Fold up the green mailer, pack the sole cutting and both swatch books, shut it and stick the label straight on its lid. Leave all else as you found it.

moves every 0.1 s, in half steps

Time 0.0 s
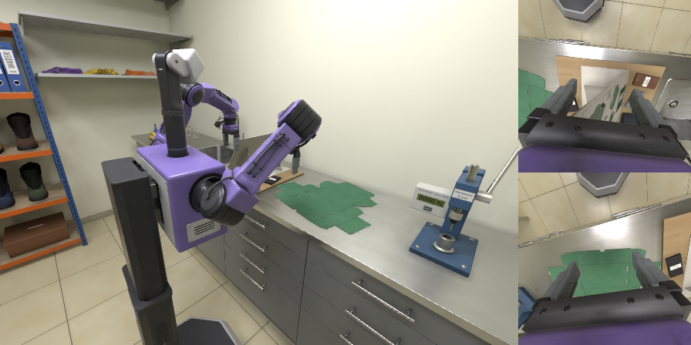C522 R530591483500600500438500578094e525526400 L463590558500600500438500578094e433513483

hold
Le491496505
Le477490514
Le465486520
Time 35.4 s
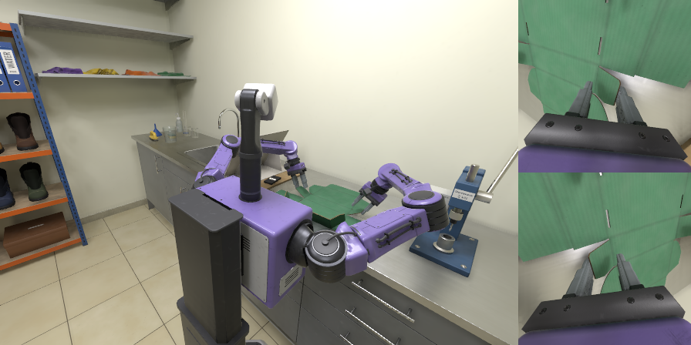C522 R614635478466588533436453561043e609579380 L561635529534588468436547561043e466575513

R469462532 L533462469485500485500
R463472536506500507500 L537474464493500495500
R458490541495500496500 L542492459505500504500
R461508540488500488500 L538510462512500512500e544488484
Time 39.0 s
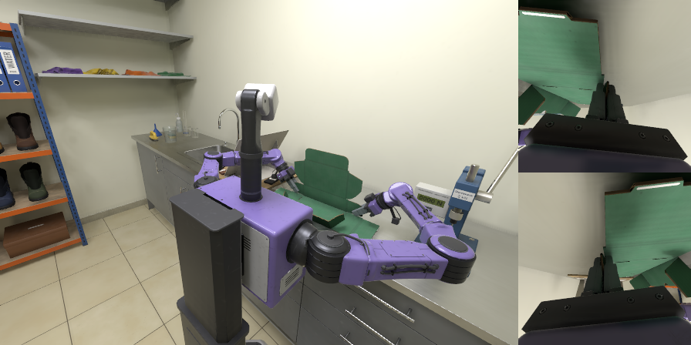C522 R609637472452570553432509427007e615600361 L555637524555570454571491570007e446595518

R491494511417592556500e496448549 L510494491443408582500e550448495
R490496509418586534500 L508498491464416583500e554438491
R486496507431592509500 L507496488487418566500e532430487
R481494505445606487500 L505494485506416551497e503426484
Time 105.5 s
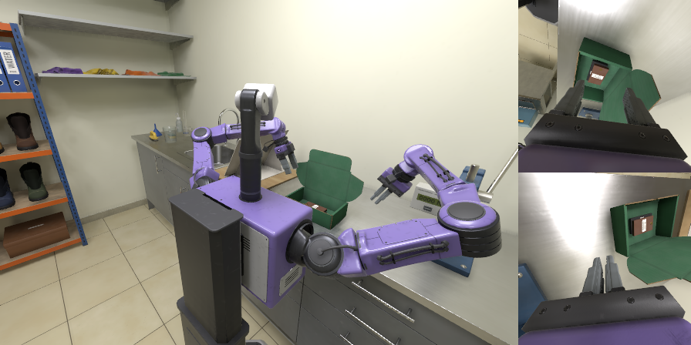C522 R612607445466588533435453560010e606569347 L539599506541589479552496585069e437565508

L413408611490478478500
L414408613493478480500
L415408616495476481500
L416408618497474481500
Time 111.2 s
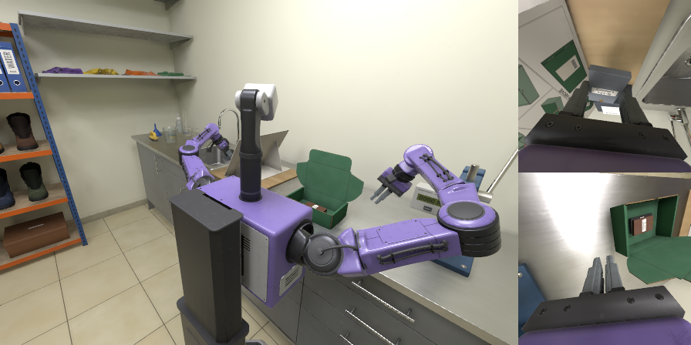C522 R612607445466588532435453560010e606569347 L457616606548583529450499586054e418586508

L539342445515516485500
L559344445515516485500
L576352441516518483500
L586356437515518485500
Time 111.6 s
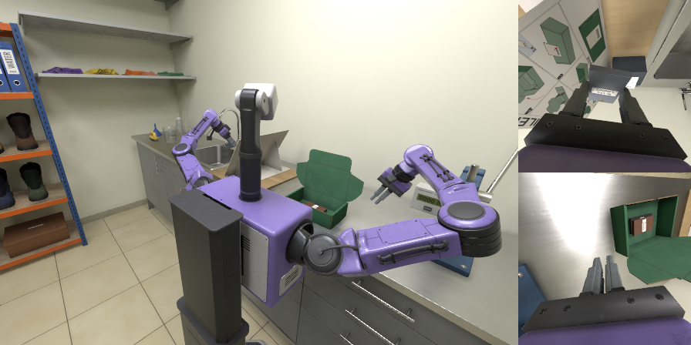C522 R612607445466588533435453560010e606569347 L463595599556577531456496590054e415583505

L595366432514518487500
L602374426514518488500
L607388420512518492500
L612402411510518498500
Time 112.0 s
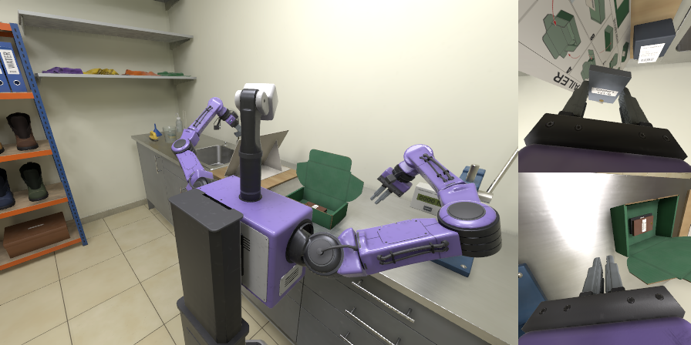C522 R612607445466588533435453560010e606569347 L480571587565570531465491593054e416577504

L613424399506520502500e521464496
L614446388503520508500e523466497
L610474377498522514500
L605498369496524520500
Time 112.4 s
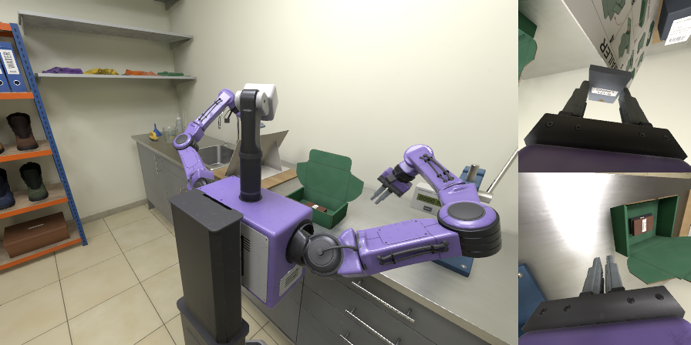C522 R612607445466588533435453560010e606569347 L496562573566570527474488596054e419571504

L598524364492526523500
L591544361490528524500
L584564360490530524500
L579576362488530523500e519490506
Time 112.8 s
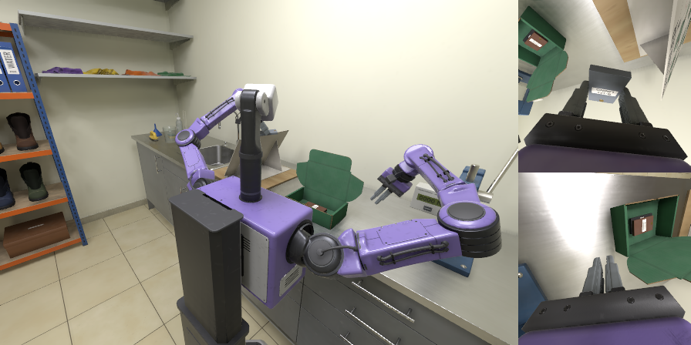C522 R612607445466588533435453560010e606569347 L514566549559580514491489599054e422567503

L576586365489532521500
L574592369489534519500
L575598371490536518500
L576600374491538516500
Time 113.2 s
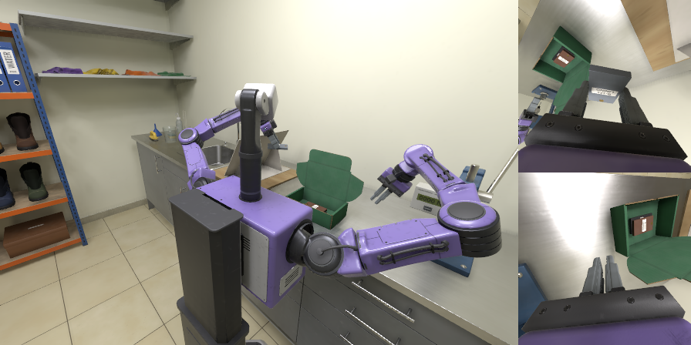C522 R612607445466588533435453560010e606569347 L526580529551586500510495599054e425566504

L578600375491540511500
L581600378492542508500e557500520
L584600382492544503500
L588600383493544501500
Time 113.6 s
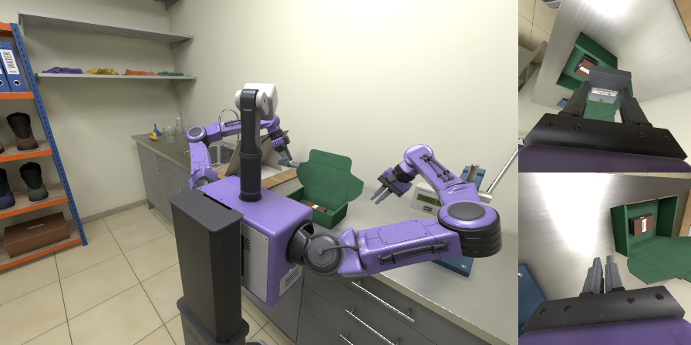C522 R612607445466588533435453560010e606569347 L539596509544589486531500595054e434564507

L592600387493546497500
L595600391494546493500
L597604402493546491500e602526522
L595610417496544489500e603540523
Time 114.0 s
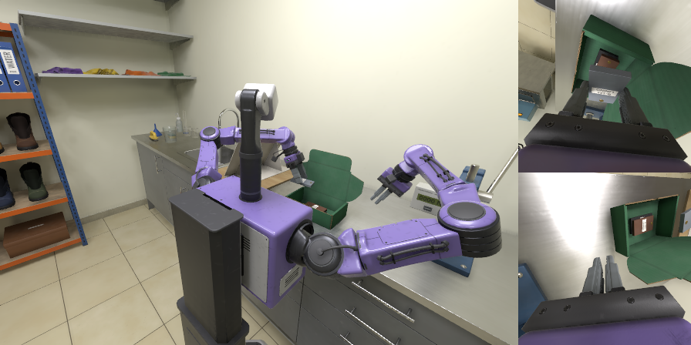C522 R612607445466588533435453560010e606569347 L552609494540588474551502586054e448565510

L583622444496536489500
L568630468498528490500
L544612489
L523584497
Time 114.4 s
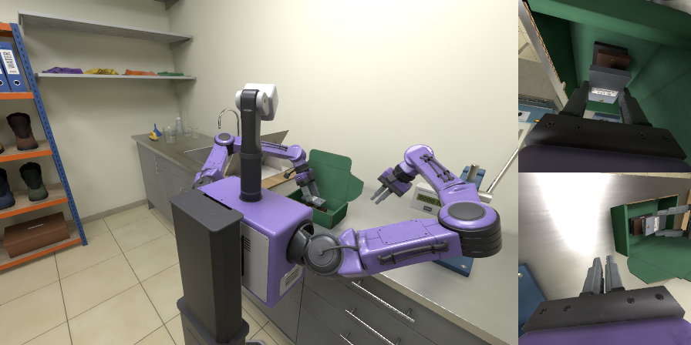C522 R612607445466588533435453560010e606569347 L566630485538585464568501574054e462573513

L508548501
L502524501500500500515
L500510500500500500500
hold
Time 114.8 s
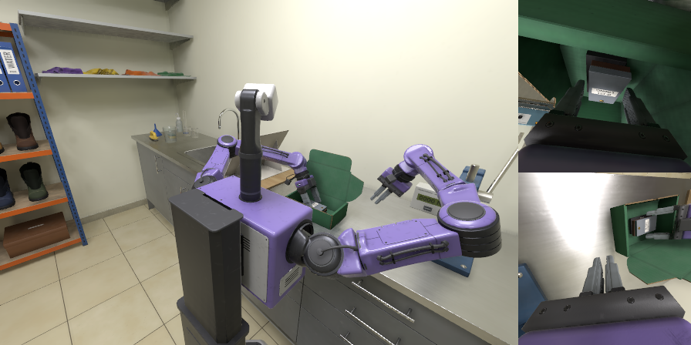C522 R612607445466588533435453560010e606569347 L567636485538585464568500573069e463575514

hold
hold
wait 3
L501500503
hold
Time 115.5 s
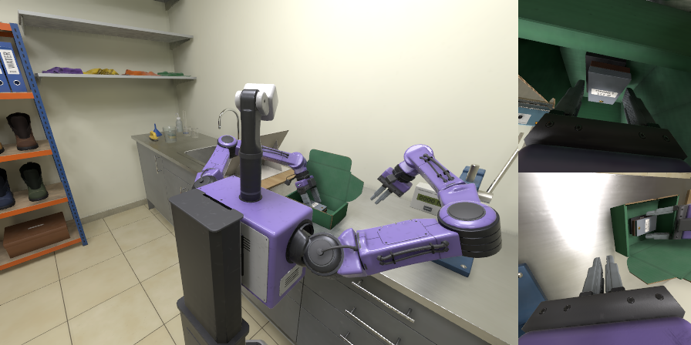C522 R612607445466588533435453560010e606569347 L567637485538585464568500573069e463575514

hold
hold
R499488513506472492503 L493448495503500499500
R499476528512446481509 L489398491509498500500e480456485
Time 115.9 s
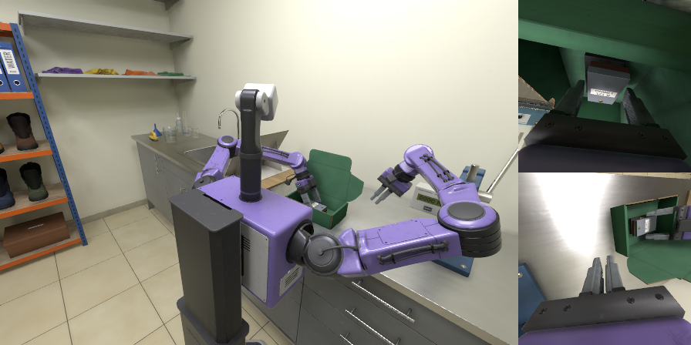C522 R612607445466588532434453558013e606569348 L567636485538585464568500573069e463575514

R497468542520422474500 L488354493520496498500
R495468548523414471510 L490342498531496498493
R495472548524412469500 L496338509546494498500
R496474549524412469507 L505336519559494499491
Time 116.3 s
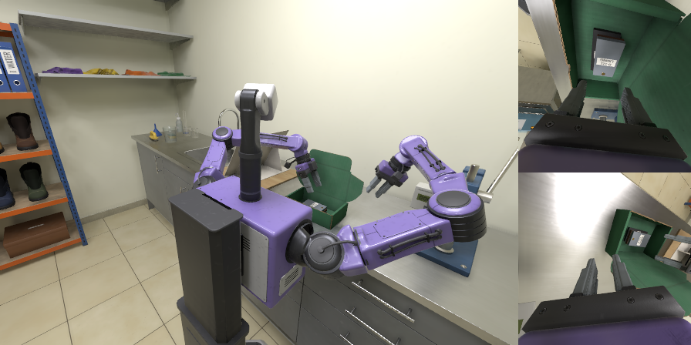C522 R611602452466590527410460519029e607567357 L565612485540589477567489574062e460563508

R498474549524410469500e502502566 L513334532568492499500e513400420
R497472551524410469504e501504568 L517336542571492498497e521410416
R496470555524412469500e496504570 L527344558566488498500e533428418
R495472557522414468500e492502569 L539354571562486498500e546442424
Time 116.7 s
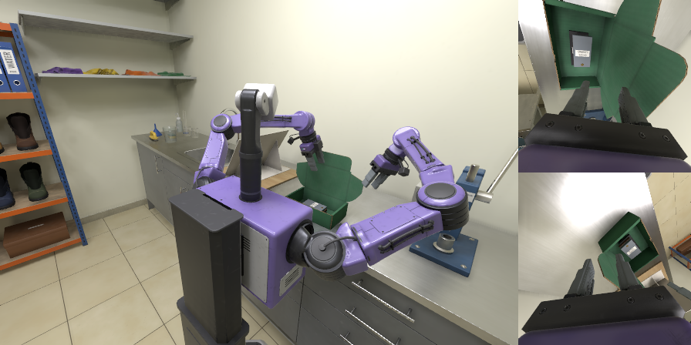C522 R611598459468592524407474474040e607567368 L567590490540591508564466569053e463548496

R493478556522418470500 L552378581551484498500e561464435
R493486551521424472500 L558408584543484497500e564480452
R495494537515446480500 L545470563529488497500e545496476
L527530538
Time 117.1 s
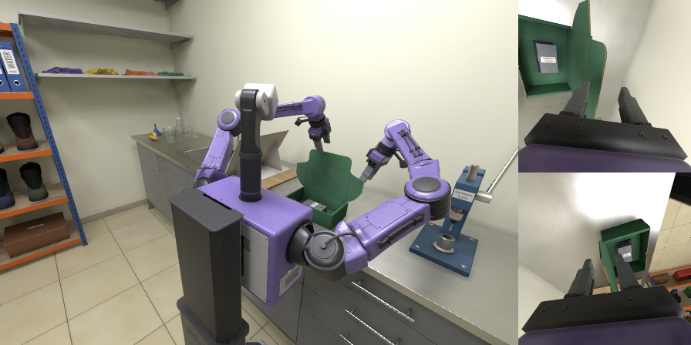C522 R610595468473594522427495432040e605568378 L575570503538584537558446561053e472543487

L511574516
L500588504503500497473
L492576494505500493500
L485558485510502487460
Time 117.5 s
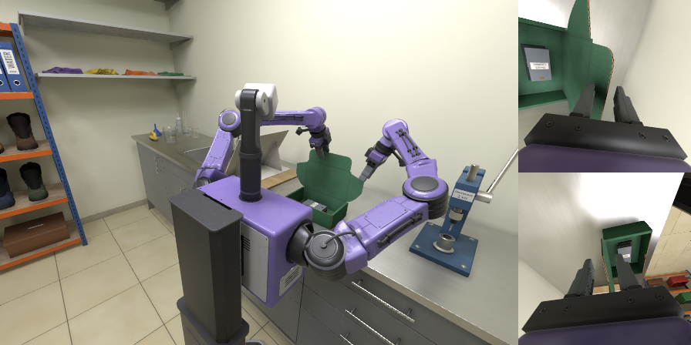C522 R610594469474594522431498428040e605568379 L576582505539582541557443560025e471544489

R500500500 L474544474517500481482e452492505
L467550466526500476500
L473544473544498458500e442476479
L476540479563500440500e456476475
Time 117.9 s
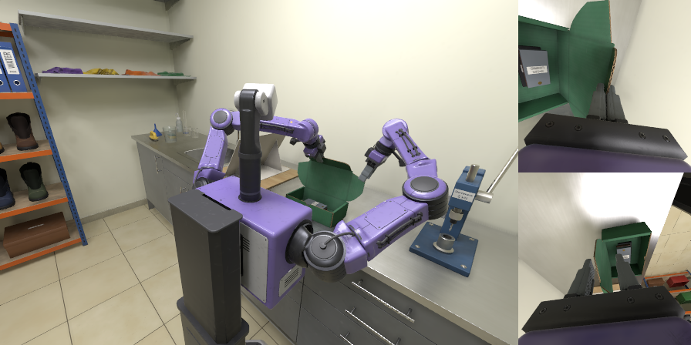C522 R609594469474594523430498428040e605568379 L572586500550568553547427550006e463542488

L484538487577500429500e492484477
L491526490575504428508e531490479
R500500504 L502510496544506454500e528496486
L510492502507504490515e503498497
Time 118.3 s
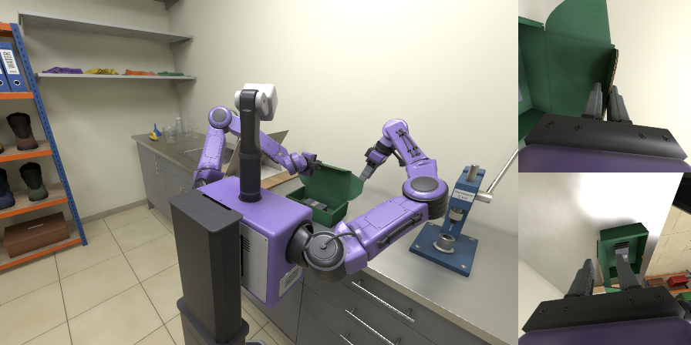C522 R609594469474594522430498428040e605568379 L570591499566522571516403516015e463539485

L513478510468500530500e476502509
L508466508440498557509e475510522
L487436484426500570500e483520534
L460410461422504571500e494520528
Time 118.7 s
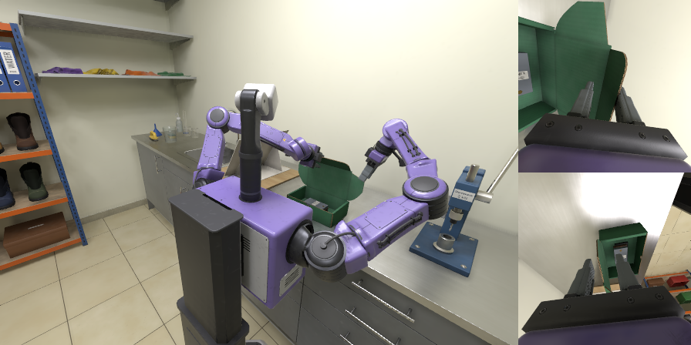C522 R610594469474594522430498428040e605568379 L571586500557551564534414538040e460540487

L439428480427512558500e482530542
L429470524434520541500e465546561
L430516572439522530500e460564577
L435548605438520528500e473572578
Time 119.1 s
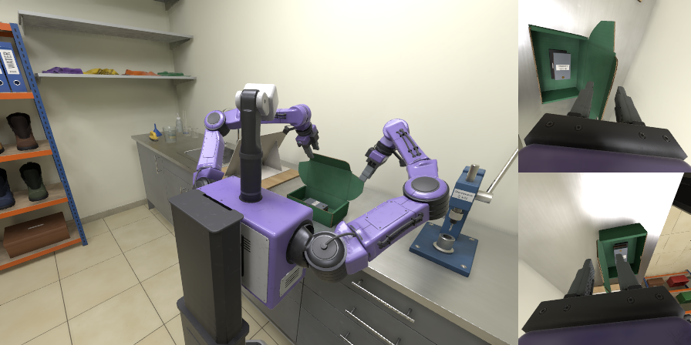C522 R610594469474594523430498428040e605568379 L561578501543583534557445561040e456547495

L443564617433516530500e497574568
L453568615427514532500
L463570602426510529500
L469568587431508524500
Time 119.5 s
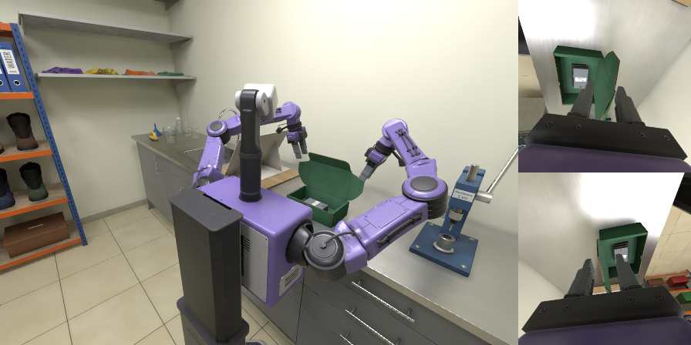C522 R610594469474594522430498428040e605568379 L553588519530595496569481570040e457558505

L480552561450506515500
L488532534
hold
L498502499497500501500
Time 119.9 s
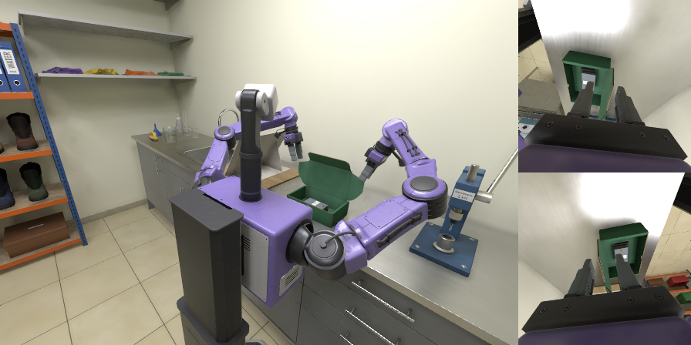C522 R610595469474594522430498428040e605568379 L550594527524594474571501570040e462563508

hold
hold
hold
hold
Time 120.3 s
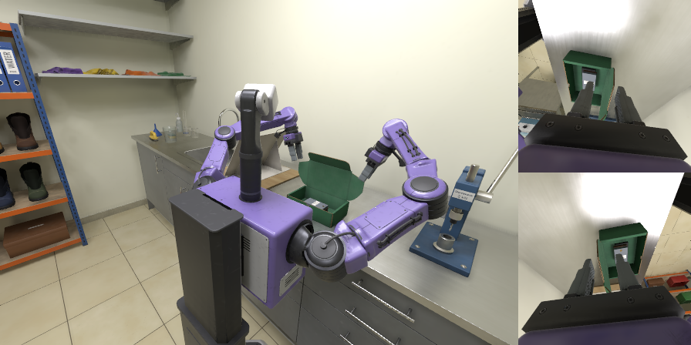C522 R610594469474594522430498428040e605568379 L550594526523594474571502570040e463563508

hold
R500498500
hold
hold
hold
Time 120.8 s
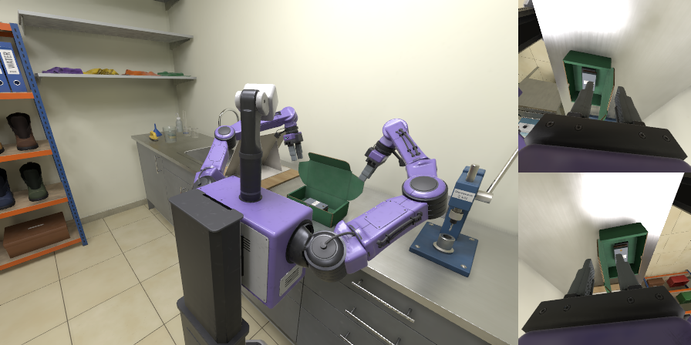C522 R610594469474594522430498428040e605568379 L550594526523594474571501570040e463563508

hold
hold
Le501512507
Le503524514
Le505534519
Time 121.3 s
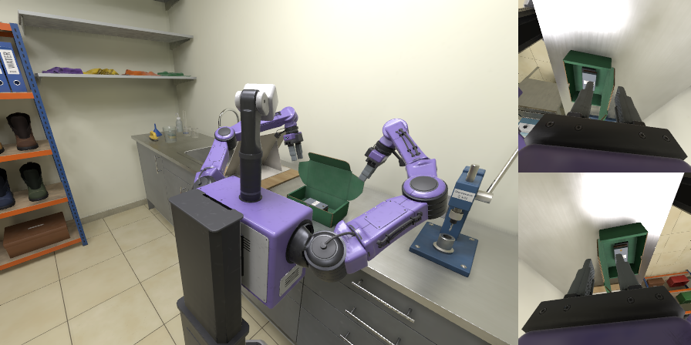C522 R610594469474594522430498428040e605568379 L550594526523594474571501570040e463565509

Le507538520
L499500502
hold
hold
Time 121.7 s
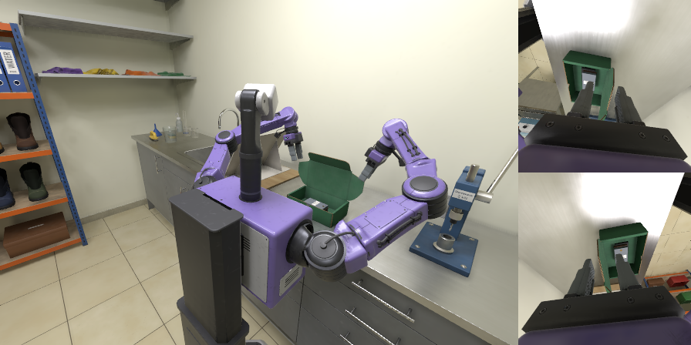C522 R610594469474594522430498428040e605568379 L550594526523594474571501570040e463569511

hold
hold
R503500503504502495500 L509500510503502497500
R505506509508502491500 L517504516509504493500e509512504
R500526515509502489500 L524526510
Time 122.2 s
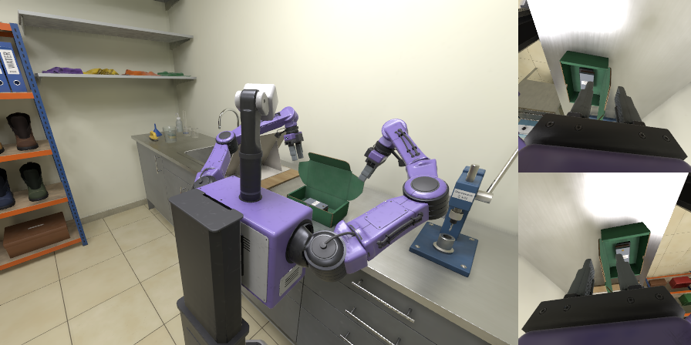C522 R610595470477594525430501429040e605568378 L552595528525594476572499569040e464570511

R494552519 L525552498
R485572524 L525574487
R483578523 L522578484
R486560518 L516560487
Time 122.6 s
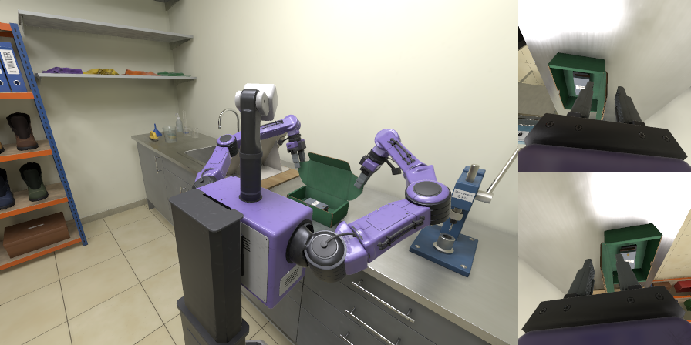C522 R608605474479594526430504429040e607571378 L556605526525594478572497569040e464574513

hold
R495512502500504500500 L502512494501496498500
R495502496502514501467 L498502495501486498468
R490500489504552502500e504490460 L498502488499454497500e463496504
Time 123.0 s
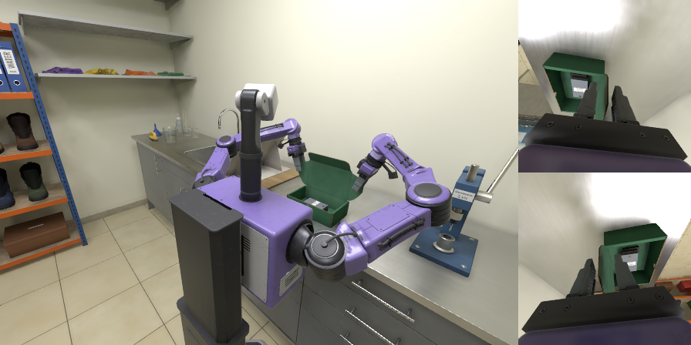C522 R607608474480594528427504432020e607572377 L556608526527594479570496572013e463575514

R484500482506588501500e501476437 L499502482498420495500e446488503
R478502480508604501500e494468434 L503502477499408493500e445484500
R479502482509600500500e488464447 L508502475500412491500
R481502488509592500500 L516502479500422491497
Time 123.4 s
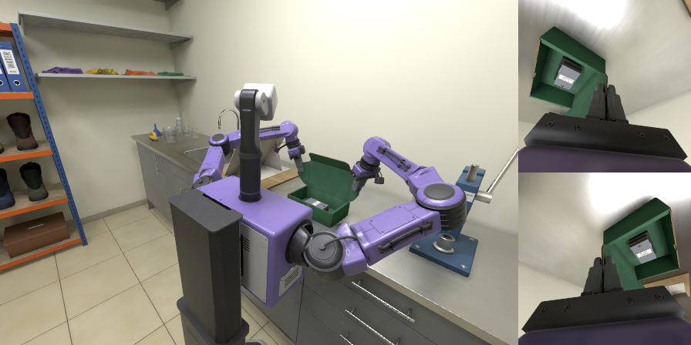C522 R604608471497593537403506478007e607568368 L557608522537593494530495595007e456573514

R483504493509586500500 L519504480500428491500
R485504495512584498500 L523504482500432489500
R485504500512584497500e470452500 L524504480501434487500
R487506501512584497500 L528504481499434487500
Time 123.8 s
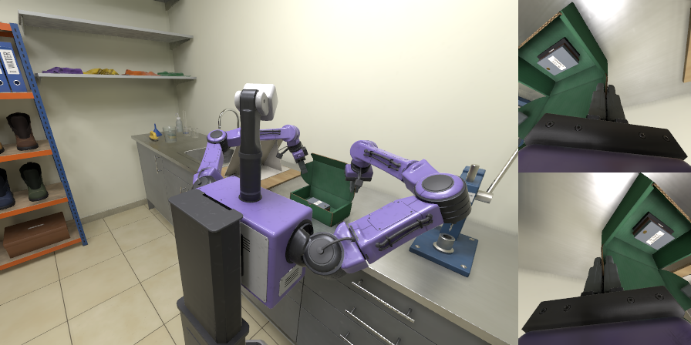C522 R602609470516590540403506524007e603561365 L560609519541591509492494600006e454569512

R488506503514584497500 L531504483499436487500e518470484
R489506506514584497500 L535506485498436484500e525468482
R492508509517584496500 L538506484499436482500e531466479
R493508510519586495500 L539506484497436481500e537464475
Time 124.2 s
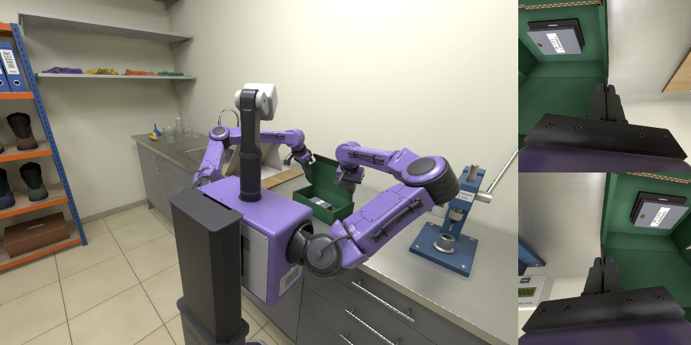C522 R600610471534587536424503565007e596552369 L565610517543587523457497590006e457564509

R495510511521582492500 L539508486499442478500e537466475
R495518502528564480500 L533516490508462466500e510482487
R493526495533542464500 L523526492521484457500e479502504
R490536487537524450500 L511536494529502447500
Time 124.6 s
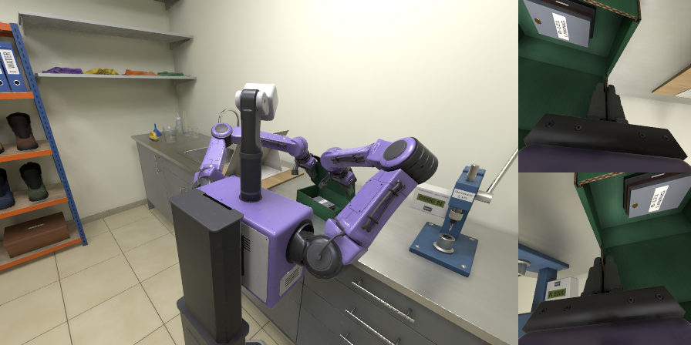C522 R598612471556576533450499587007e585543375 L570612516552576538439502580006e460560506

R489542484535514443500e417460545 L505540493534510443500
R489546484534508443500e412468562 L501544494535512443500
R490544487530504445500e415482576 L499542493531512448500
R492534492523500462500e436492562 L499532493523508462500
